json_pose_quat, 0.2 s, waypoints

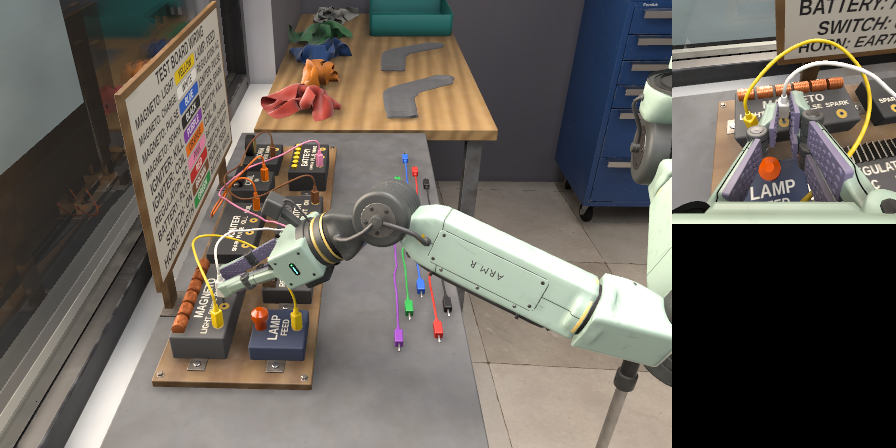R 873 201 99, 83 -15 -54, -17 -98 1, 11. Base. Camera 697 854 594, 5 -85 -52, -100 -4 -2
{"arm": {"position": [0.873, 0.201, 0.099], "rotation": [0.045, 0.875, -0.075, 0.476], "gripper": 0.011}, "base": [0.000, 0.000, 0.000]}

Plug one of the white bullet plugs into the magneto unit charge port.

{"arm": {"position": [0.873, 0.199, 0.089], "rotation": [0.045, 0.876, -0.076, 0.475], "gripper": 0.000}}
